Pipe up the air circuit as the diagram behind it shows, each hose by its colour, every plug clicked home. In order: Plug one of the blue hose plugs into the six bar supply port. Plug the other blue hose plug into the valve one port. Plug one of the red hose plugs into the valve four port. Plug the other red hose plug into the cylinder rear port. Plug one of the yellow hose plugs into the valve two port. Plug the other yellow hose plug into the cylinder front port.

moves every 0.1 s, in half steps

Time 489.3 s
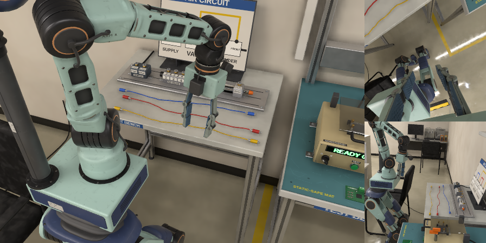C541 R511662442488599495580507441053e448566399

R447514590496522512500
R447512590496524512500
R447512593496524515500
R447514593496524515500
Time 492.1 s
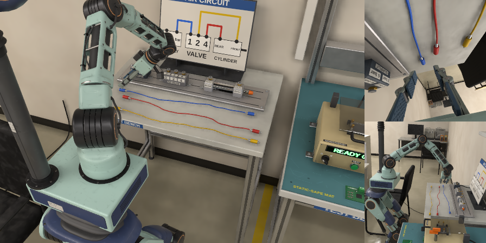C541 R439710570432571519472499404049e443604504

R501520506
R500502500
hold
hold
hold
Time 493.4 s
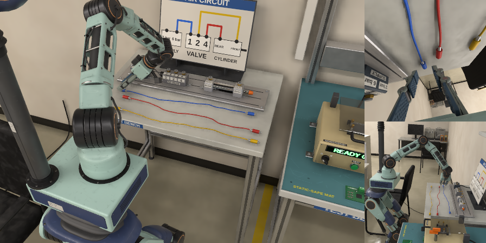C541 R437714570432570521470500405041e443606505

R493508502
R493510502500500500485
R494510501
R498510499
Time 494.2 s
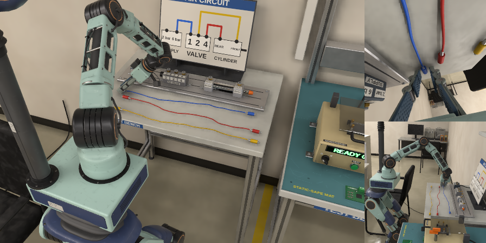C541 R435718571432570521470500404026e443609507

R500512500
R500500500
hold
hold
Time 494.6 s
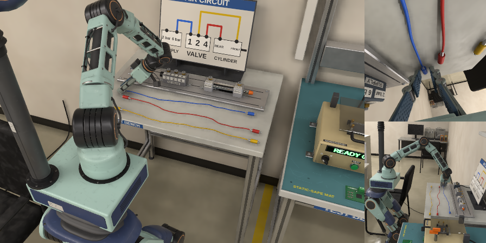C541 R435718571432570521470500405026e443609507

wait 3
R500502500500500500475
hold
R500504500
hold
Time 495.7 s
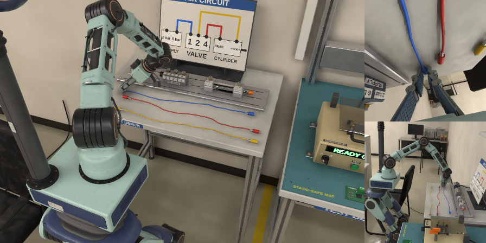C541 R436718570432571521471500404013e443609507

R499462502507490488500
R498452503510484480500
R499456502512480474500
R499458502514478471500
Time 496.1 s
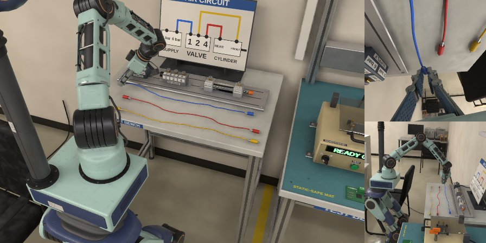C541 R435709571442579520483512402013e437601501

R500460503514478471500
R502462504513478472500
R502462504512478471500
R502462504514478471500
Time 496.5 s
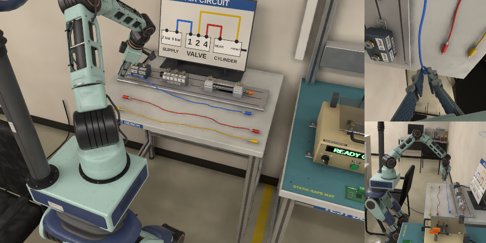C541 R436701571458588520504523403013e430593494

R504462505514478471500e462474467
R507464508513478472500
R508466509513478472500
R510468510514480471500
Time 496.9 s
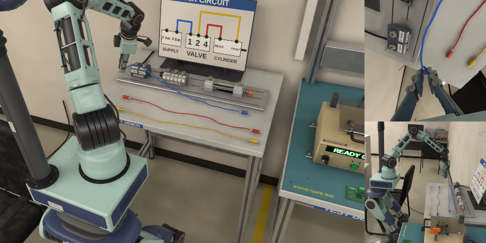C541 R437693573473593524525531408013e423587487

R512468511514480471500
R513470512513478470500
R516474515513478470500
R517478518514478471500
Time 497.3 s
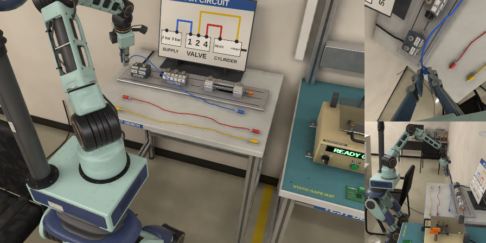C541 R441687576490595531546531417013e418584481

R518482519513478472500
R522488521513480472500
R523492522514480471500
R522496524514478471500
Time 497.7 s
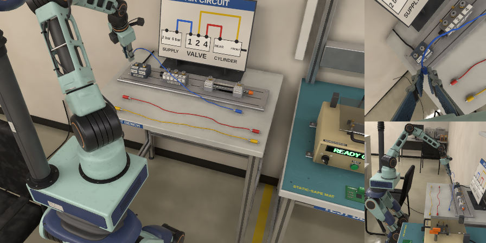C541 R445685580505592540565527429013e415583478

R522498524514478471500
R521502526514478471500
R521506526514478471500
R520508527514480471500
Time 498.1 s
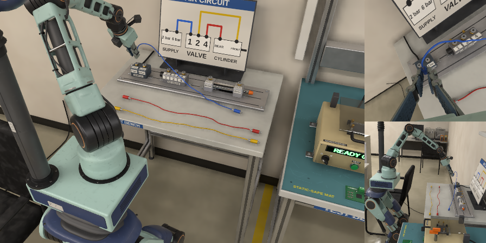C541 R450686586516585551581518444013e413584478

R521510526514480471500
R518512526514478471500
R517514528513478472500
R516518529511482476500
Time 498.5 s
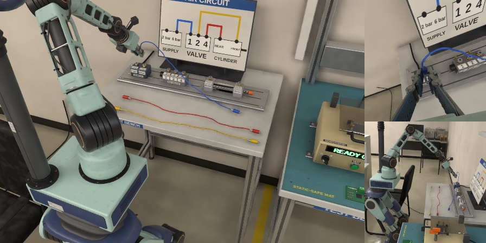C541 R454689592524575562591505459013e413586481

R514518528510486480500
R508512519
R504502505502498497500
hold
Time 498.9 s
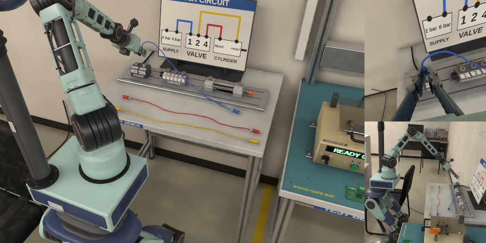C541 R456691595526570566593499464013e415588484

hold
hold
hold
R502520501499498502500
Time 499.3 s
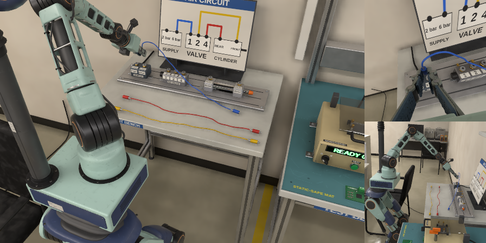C541 R456691595526570566593499464013e415588484

R503538502
R506546502
R503540500
R501530498
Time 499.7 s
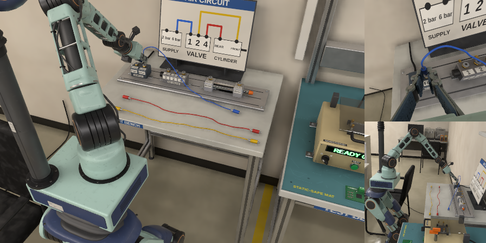C541 R456700596525571566593500464013e419590488

R500520500
R498514499
R500518497
R498522496
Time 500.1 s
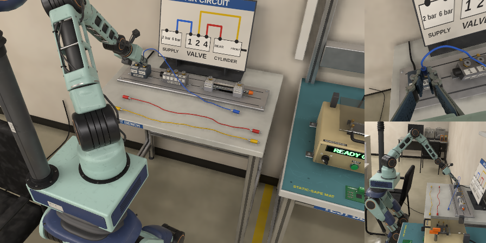C541 R456702596526570567593500464013e420591490

R498524496
hold
hold
R499528494
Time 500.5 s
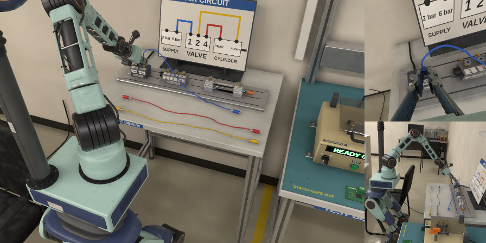C541 R456702596526569568593500464013e420592490

R499534494
R499536494
R498532493
R498534493
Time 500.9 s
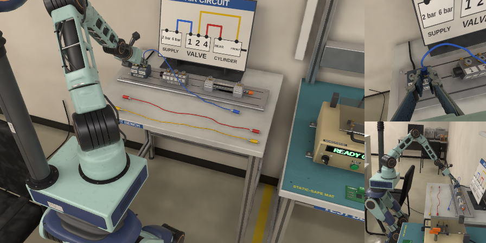C541 R456704596526568569593501464013e421592491

hold
R499528494
R498520496
R500514497
R500508497
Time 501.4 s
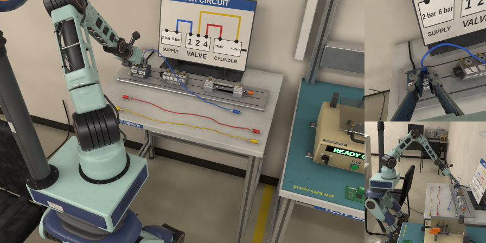C541 R456704596526569568593500464013e420592491

R500506497
hold
hold
R498500499
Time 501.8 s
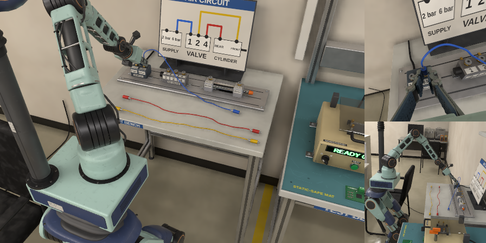C541 R456703596525570567593500464013e420592491

R500496500
hold
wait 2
R500494500
hold
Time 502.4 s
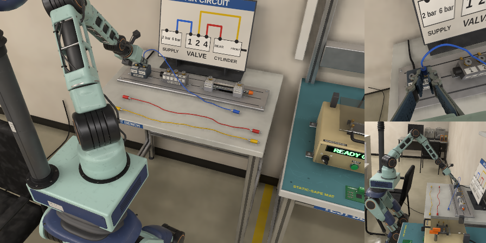C541 R456703596525571566593500464013e420592491

hold
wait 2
R500498500500500500500
hold
hold
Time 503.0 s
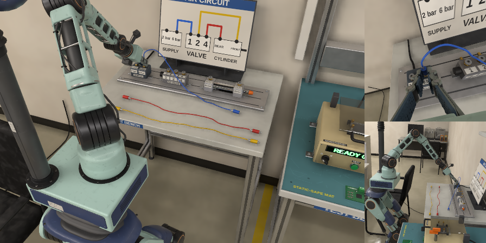C541 R456703596525572565593500464013e420592491

hold
R500500500500500500500
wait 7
R500500500500500500514
hold
hold
hold
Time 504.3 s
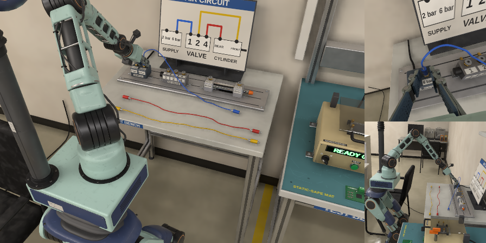C541 R456703596525571565593500464027e420592491

R500498497
R502482481503500500500
R506462462500500500500
R520456447490494497500
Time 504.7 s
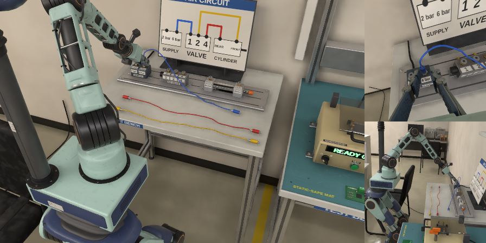C541 R457699592525571566593500464027e420588487

R535462444480486493521
R551468446473482490500
R558474449470480490500
R560478453468480489500
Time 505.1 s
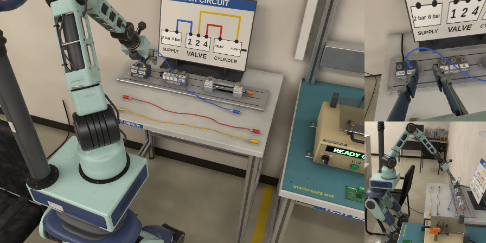C541 R466692580522580556597489478047e428579478

R562482454468480489500
R562486457468480489500
R567490458470480490500
R567492461470480490500
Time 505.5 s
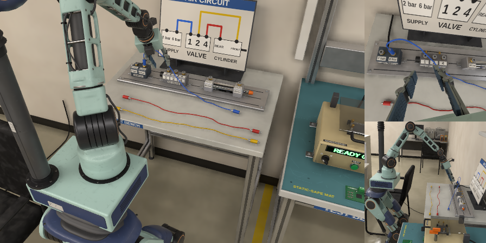C541 R480688570522589540597478497048e436577476

R567492461470480490500
R566494462468480489500
R568496463470480487500
R569500465471480488500
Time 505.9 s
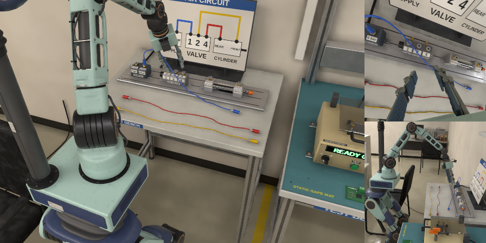C541 R495687562524594522594472518048e442578479

R568502463471480488500e515518526
R568502466471480488500e511520528
R568504466470480487500
R569508464471480488500
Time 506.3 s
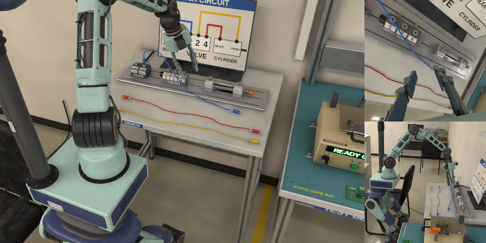C541 R510687554530595505588470538048e445582484

R567510468471480488500
R567510468471480488500
R568512469471480488500
R570516467470480487500
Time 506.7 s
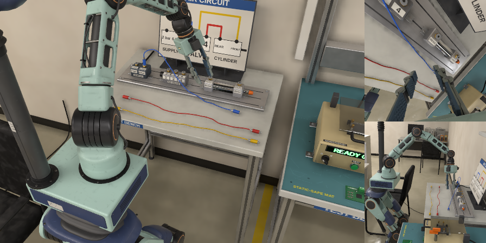C541 R524689546537592490578475557048e450587490

R567520468470480487500
R563524470471480488500
R564526471471480488500
R562532471471480488500
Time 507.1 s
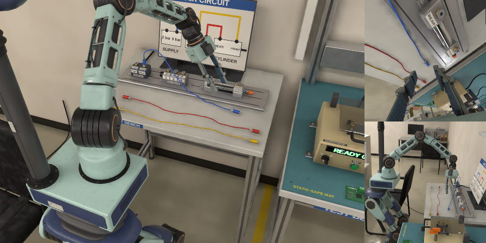C541 R539694539547585476566484573048e454595497

R560538473471478488500
R554546475471478488500e500554537
R548554479472480487500
R534560485478484489500
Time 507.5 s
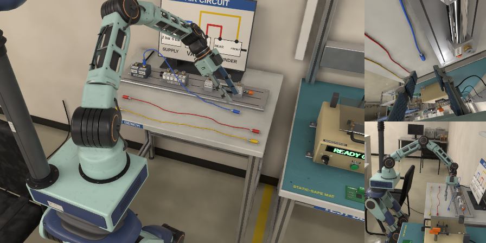C541 R551705534558574467553496585048e456607505

R519556492488490493500
R508536496
R503514500498498499500
hold
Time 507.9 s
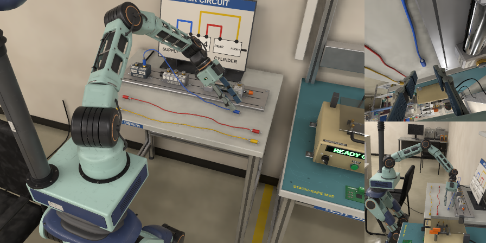C541 R554713532562571465549500587048e456614508

hold
R500500500502500501492
R501504498
R502508497
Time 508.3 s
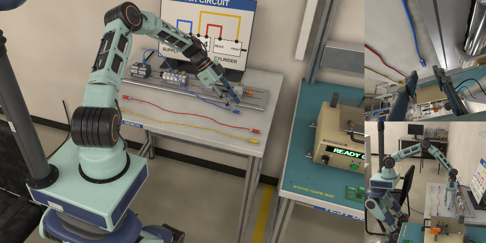C541 R554713532561571465549500587040e457614508

R502510497
R504510495500498500500
R504510498500498500486
R503510500
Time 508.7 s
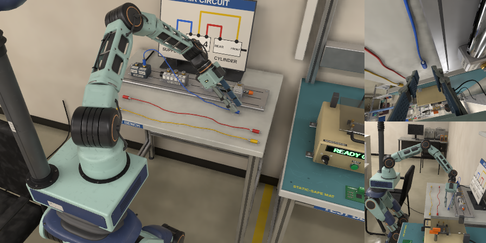C541 R554715531562571466548500587034e457615509

R500512500
R500512500
R500512500
R500512500
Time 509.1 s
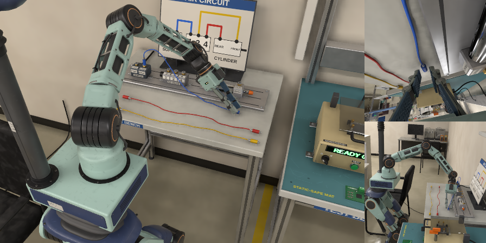C541 R554718532562571466548500587026e457617509

R500510500
R500510500
R500512500
R500512500
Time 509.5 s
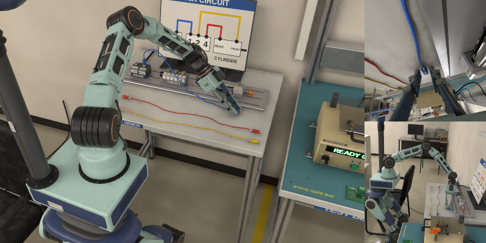C541 R554719532562571466548500587026e457618510

R500500500
hold
hold
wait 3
R500502500500500500474
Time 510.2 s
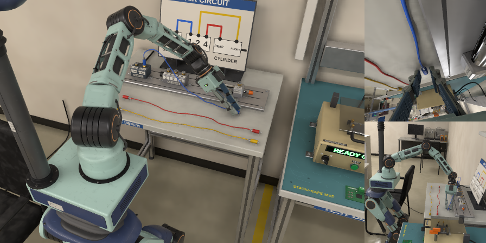C541 R554719532562571466548500587026e457618510

hold
hold
R500504500
hold
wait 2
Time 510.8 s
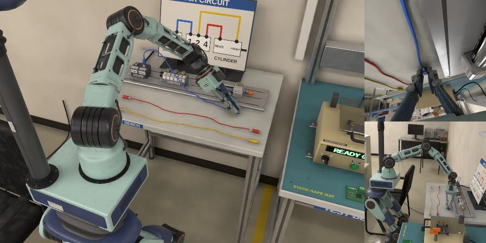C541 R554720532562571466548500587013e457618510

R501502498
hold
hold
R490478507502502501500
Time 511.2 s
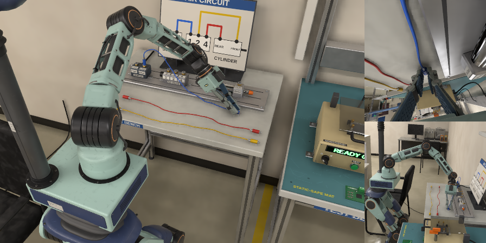C541 R554719532562571466549500587012e457618510

R475452516506504502500
R464428525515510506500
R461420528523518510500
R459414532529522512500
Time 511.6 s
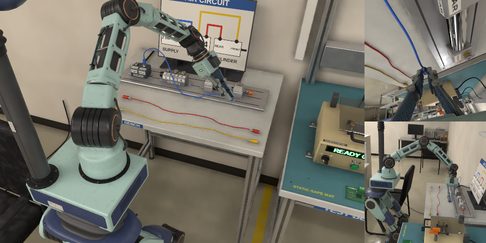C541 R547704537555578470557491582012e456607505

R456414532530522513500
R455416534529522512500
R455418536529522512500
R454420538529520512500
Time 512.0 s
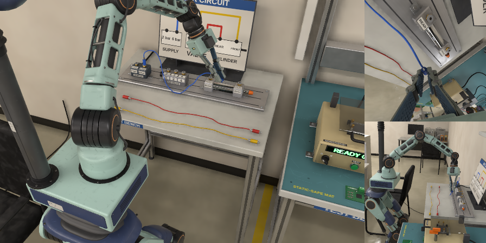C541 R537685545545587481570479569012e455593495

R454420538529520512500
R452422537529522512500e490464467
R451422538529522512500e488468469
R452422541530520513500e491470468
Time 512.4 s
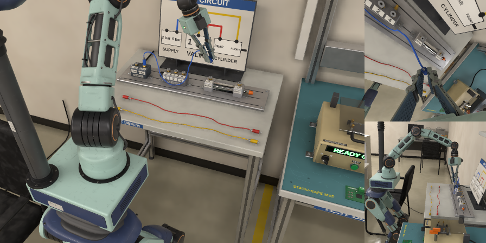C541 R526668553536593495581472551012e453585487

R452424541530520513500
R450426543529520512500
R448430546529520512500
R447432548529520512500
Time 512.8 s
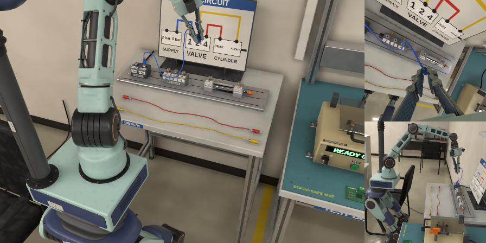C541 R516652563528595511590470531012e451579481

R446434549529520512500
R446438552529520512500
R442442557532522511500
R439456562532520511500
